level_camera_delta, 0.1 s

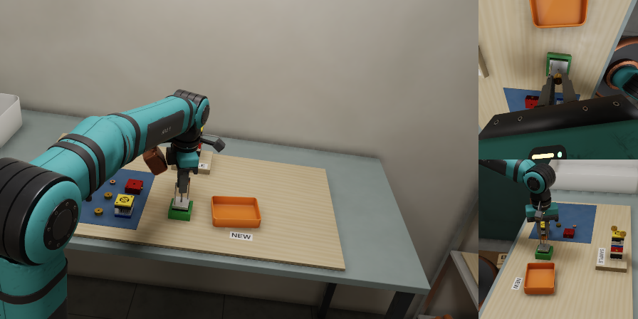R -54 726 990, 0 100 0, 30 0 -96, 15. Camera 1652, 7 53 84, 99 -13 0

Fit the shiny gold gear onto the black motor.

R500507500500500500485
